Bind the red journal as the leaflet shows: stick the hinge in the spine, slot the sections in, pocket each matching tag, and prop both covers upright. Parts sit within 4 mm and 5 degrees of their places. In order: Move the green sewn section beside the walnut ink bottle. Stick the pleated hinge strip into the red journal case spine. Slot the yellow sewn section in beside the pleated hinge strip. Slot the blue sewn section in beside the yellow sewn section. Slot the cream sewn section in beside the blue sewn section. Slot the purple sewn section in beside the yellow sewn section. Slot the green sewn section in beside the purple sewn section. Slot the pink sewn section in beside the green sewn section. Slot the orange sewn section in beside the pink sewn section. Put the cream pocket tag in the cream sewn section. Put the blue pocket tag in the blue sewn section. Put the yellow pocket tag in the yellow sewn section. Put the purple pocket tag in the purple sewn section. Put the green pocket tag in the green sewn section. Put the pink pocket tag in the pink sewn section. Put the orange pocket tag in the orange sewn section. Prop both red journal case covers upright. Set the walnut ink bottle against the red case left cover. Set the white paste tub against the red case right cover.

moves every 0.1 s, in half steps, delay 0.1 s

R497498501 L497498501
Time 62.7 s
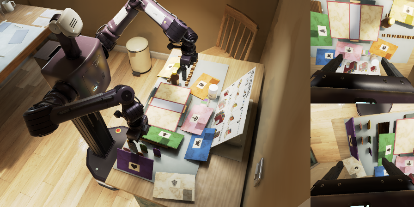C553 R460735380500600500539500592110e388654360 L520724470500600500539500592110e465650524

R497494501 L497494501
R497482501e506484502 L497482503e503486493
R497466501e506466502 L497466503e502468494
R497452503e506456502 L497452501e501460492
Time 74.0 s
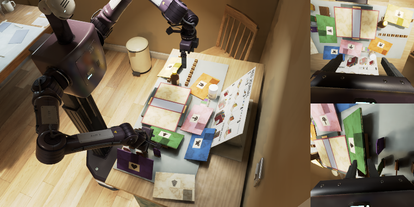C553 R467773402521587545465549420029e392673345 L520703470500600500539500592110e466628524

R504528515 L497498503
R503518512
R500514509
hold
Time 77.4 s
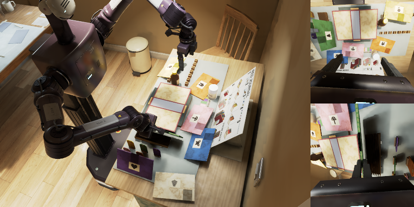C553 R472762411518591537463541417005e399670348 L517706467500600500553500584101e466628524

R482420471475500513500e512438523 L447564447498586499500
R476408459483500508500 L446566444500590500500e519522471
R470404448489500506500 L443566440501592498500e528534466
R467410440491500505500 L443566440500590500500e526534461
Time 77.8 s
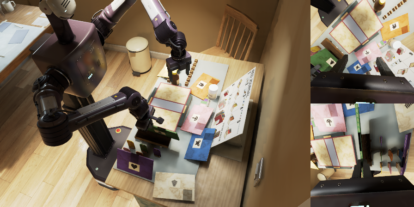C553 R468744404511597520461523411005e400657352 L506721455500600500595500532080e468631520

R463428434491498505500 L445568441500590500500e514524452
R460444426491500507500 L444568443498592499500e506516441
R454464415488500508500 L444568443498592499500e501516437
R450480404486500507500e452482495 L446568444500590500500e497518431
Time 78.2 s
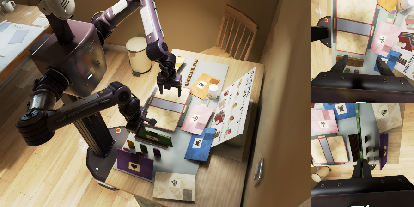C553 R460729388507599513460515410005e389649350 L494736441500600500593500462080e471636510

R446492398486500507500e454486495 L446566444500590500500e492520427
R448496399486500507500e459496493 L446566444498592499500e496532429
R456500420489500506500 L445568446498592499500e497540431
R470500448491500505500 L448568445498592499500e490542428
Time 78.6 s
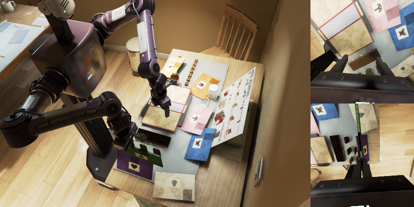C553 R449728366502600504459504409005e377647348 L482752428500600500546500411080e470641495

R484500476 L449566447500590500500e489552430
L448564449500588500500e498568440
L455552457498572499500e500566454
L470536469498552499500e498552469
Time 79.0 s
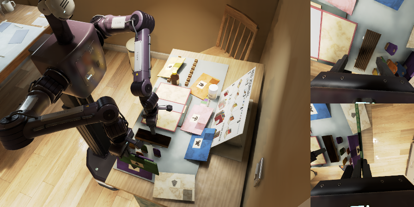C553 R446728361500600501460501409005e374648347 L470767415500600501480501402080e469652480

L484518487498528499500e498530484
R498496504
L498498504
hold
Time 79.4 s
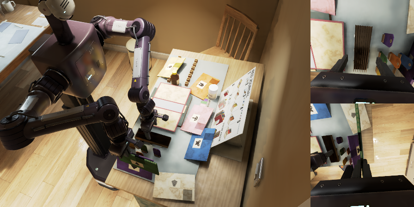C553 R446728361500600501460501409005e374648347 L467771412501600500462500407080e469659476

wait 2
L498498504
R500498504
hold
L500498504
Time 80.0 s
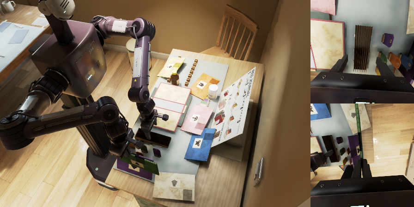C553 R446728361500600501460501409005e374648347 L467771412501600500463500407080e469659476

hold
L498498504
L497504503
L497514503
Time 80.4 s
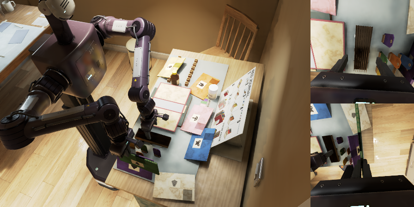C553 R447728361500600501460501409005e374648347 L468770413501600500463500407080e469659476

L496530505e509540495
L496548505501500503500e516568498
L495562507e511568496
L495564507e503564493
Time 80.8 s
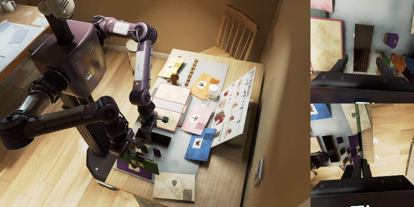C553 R446728361500600501460501409005e374648347 L467777413500600500463500407080e471667476

L493552506e502558496
L496536505
L498520504501500498495
hold
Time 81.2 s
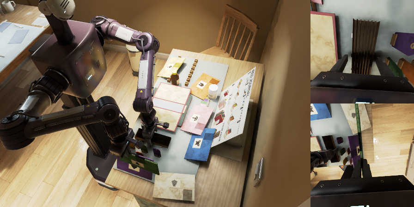C553 R447728361500600501460501409005e374648347 L466789413499600501463500407080e472678476

hold
hold
R498498504
L498498504497500501495
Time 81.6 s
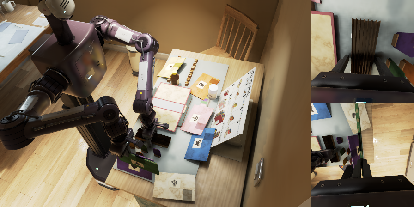C553 R447728361500600501460501409005e374648347 L466790413500600501463501407075e471679475

hold
L498498504500500500495
hold
L499500502500500500495
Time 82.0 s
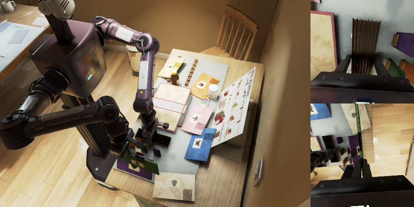C553 R447728361500600501460501409005e374648347 L466790413499600500463500407065e472678475

hold
L498498504500500500495
hold
hold
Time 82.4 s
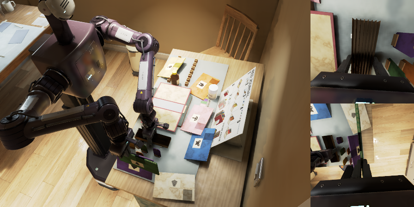C553 R447728361500600501460501409005e374648347 L466790413499600500463500407058e471679475

L498490504500500500495
L498476504
L506462522
L518454554
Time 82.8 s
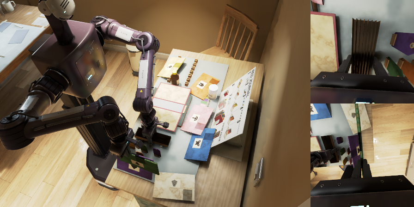C553 R447728361500600501460501409005e374648347 L466787414499600500463500407057e472677476

L533460584
L543480608
L545494618e533474595
L544498619
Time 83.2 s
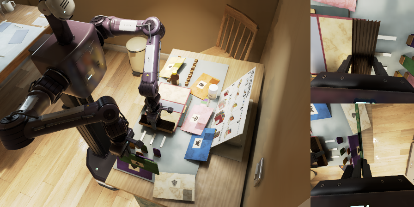C553 R447728361500600501460501409005e374648347 L474781434499600500463500407057e480670492

L544498619
L544500619e512500608
L539498606e506516603
L530500583e500522585
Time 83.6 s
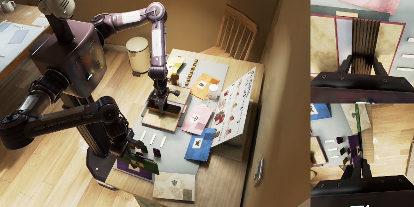C553 R446728361500600501460501409005e374648347 L484781459499600500463500407057e484666516

L519500552e498514549
L508498521e499506517
hold
hold
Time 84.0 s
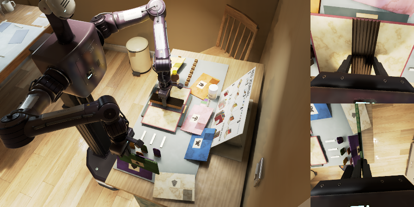C553 R447728361500600501460501409005e374648347 L488781469499600500463500407057e484669530

hold
hold
L498504504
L497508503
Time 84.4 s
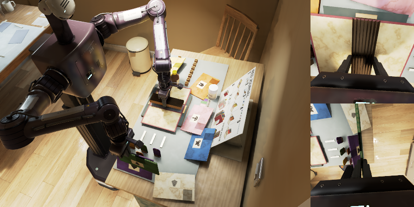C553 R447728361500600501460501409005e374648347 L488781468499600500463500407057e484669529

L497514501499500497500
L500518500e502522494
L498518499e503526499
L497516501e502524501
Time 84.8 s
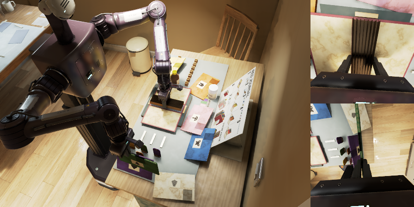C553 R447728361500600501460501409005e374648347 L488784468500600500463500407057e484671529

L498514504
L499512502
L499510502
L497510501
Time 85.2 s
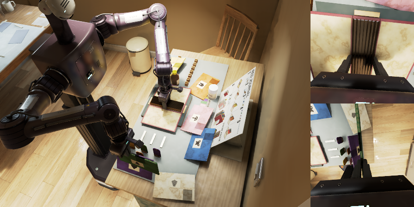C553 R447728361500600501460501409005e374648347 L488787468500600500463500407057e485675529

hold
hold
L497510501500500500518
hold
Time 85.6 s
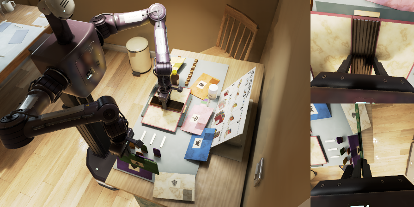C553 R446728361500600501460501409005e374648347 L488787468500600500463500407057e485675529

hold
hold
hold
hold
L499494502
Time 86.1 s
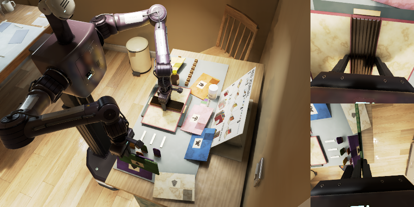C553 R447728361500600501460501409005e374648347 L488789468500600500462500407075e485676528

L499478502
L499458502
L499428502
L497406501
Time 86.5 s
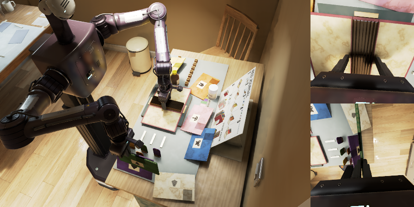C553 R447728361500600501460501409005e374648347 L488784468500600500463500407075e484673530

L497414503499500502500
L497438503
L499466502
hold
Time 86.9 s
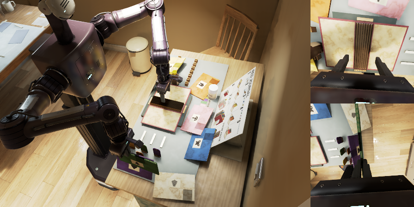C553 R446728361500600501460501409005e374648347 L488768468500600499463500407075e482665535

hold
hold
hold
hold
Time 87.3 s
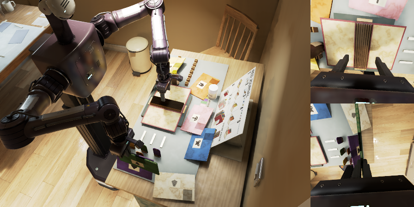C553 R447728361500600501460501409005e374648347 L488765468500600500463500407075e482665535

L497500503
L497500503
hold
hold
B502502502
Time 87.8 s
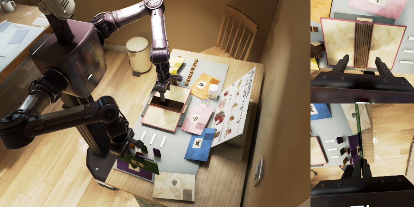C553 R447728361500600501460501409005e374648347 L488765468500600500462500407075e482665535

B508510508
B515520516
B523530525
B529538532
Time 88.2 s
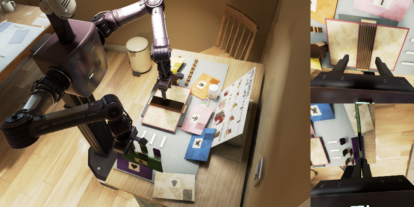C553 R453728364501600501462502408005e382648350 L491765472500600500465500406075e485665541

B533544537
B535548539
B536549540
B535548539
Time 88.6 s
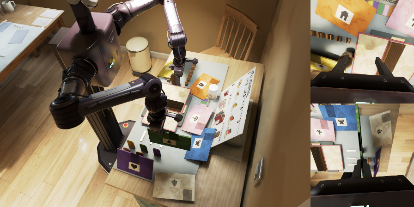C553 R487728388500600501472501404005e417648364 L513766499499600500475500403075e497665565

B533544537
B528538532
B523530525
B516521517
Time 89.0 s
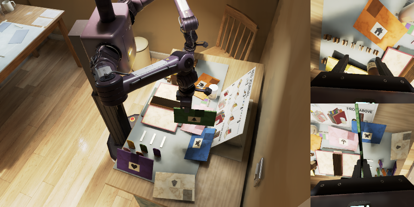C553 R516728414500600501483501401005e448648382 L529766528499600499486499401075e507665592

B508510509
hold
hold
hold
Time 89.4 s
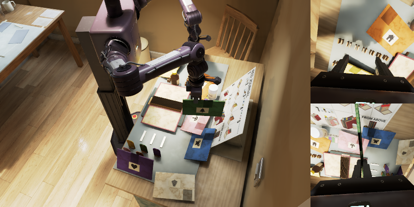C553 R524728423500600501487500401005e458648388 L534766537499600499490499401075e509665600

hold
hold
hold
hold
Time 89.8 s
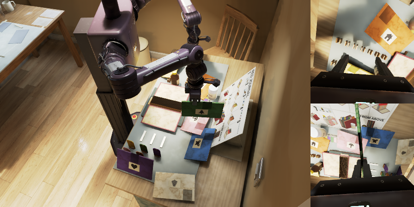C553 R523728422500600501486501401005e458648388 L533765536500600500490500401075e509665599

hold
hold
L496498500500502500495
L496502500497510501500
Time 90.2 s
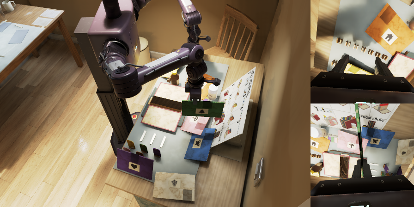C553 R523728422500600501487501401005e458648388 L533765536500600500490500401075e509665599

L492504499493522501500
L482506497487544505495
L473508493483562508495
L467510490482572512495
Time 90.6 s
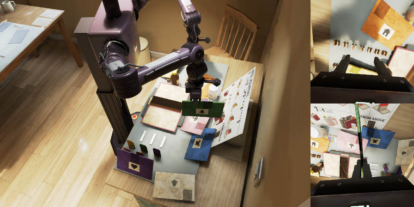C553 R524728422500600501487501401005e458648388 L531766535497600495471494405067e508665602

L467510490482576516495e504498495
L466510492483578519495e513492475
L466508494487578520495e521494461
L465508496490578522495
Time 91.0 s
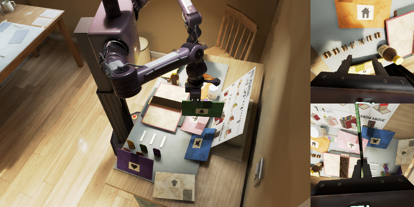C553 R523728422500600501487501401005e458648388 L524769533480597488426477437057e509665601

L464508498493578521495
L465508500497578523495
L466508503500578524495
L468508504505578524495
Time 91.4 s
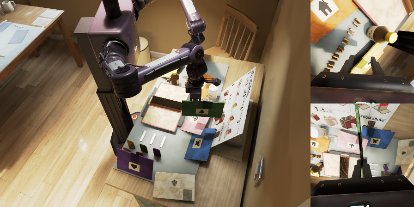C553 R524728422500600501487501401005e458648388 L517771533459591502409460491047e515664586

L472508505508576521495
L479506504508560517495
L485504504507542509495
L491502505503522503495
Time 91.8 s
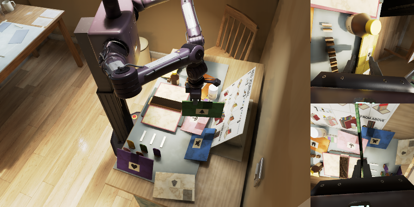C553 R524728422500600501487501401005e458648388 L511773533453583531425445535037e518663562

L496500505499506502495
L498498504500500500497
hold
L497502501
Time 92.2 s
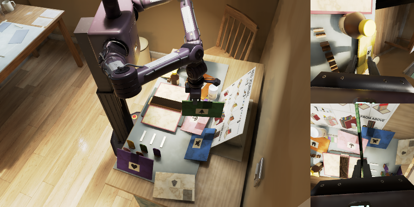C553 R523728422500600501487501401005e458648389 L511773533455582536430443542029e518663557

L494510504
L492518509
L489530515
L488538519
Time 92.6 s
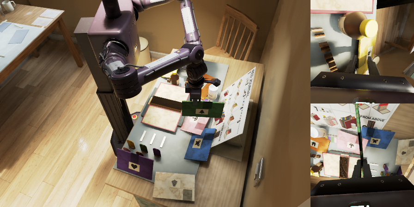C553 R523728422500600501487501401005e458648388 L510775534455582537429443541029e518664558

L486536518e506534511
L486528513e505530513
L487518510
L490512509
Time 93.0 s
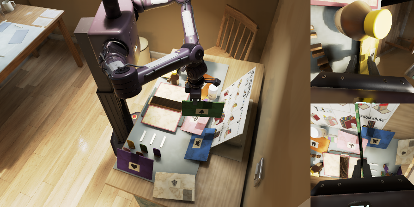C553 R524728422500600501487501401005e458648388 L507783537455582536429443541029e519671560

hold
hold
L497500501498500499471
hold
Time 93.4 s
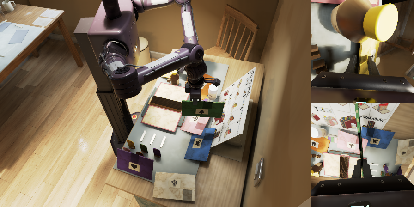C553 R523728422500600501487501401005e458648388 L506785538455582537429443541029e520672560

hold
hold
hold
hold
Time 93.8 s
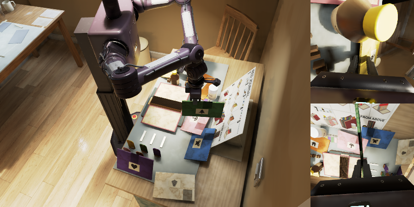C553 R524728422500600501487501401005e458648388 L506785538455582536429443542016e520672561

L499500502
L498494504
L495484507
L488466512
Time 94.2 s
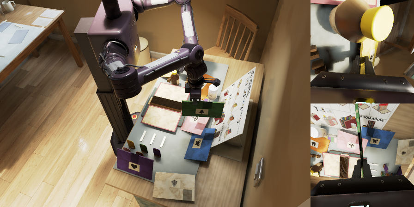C553 R523728422500600501487501401005e458648389 L506783538454581537430441541013e519671560

L480452515
L476446520
L473448521
L477456518
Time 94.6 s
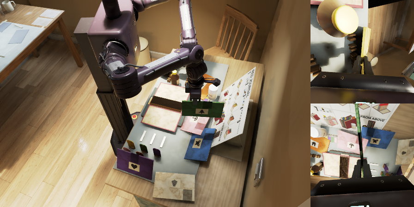C553 R523728422500600501487501401005e458648389 L501774541454581536430442541007e518664567

L483470514
L488482508
hold
hold
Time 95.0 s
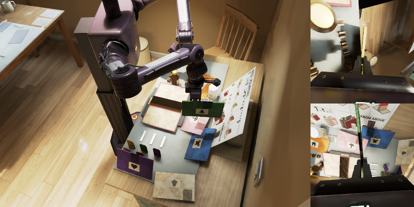C553 R524728422500600501487501401005e458648389 L498767544456582536429443542005e517659573

hold
L499490502496500494500
L500476500489500484500
L501456494482498475500
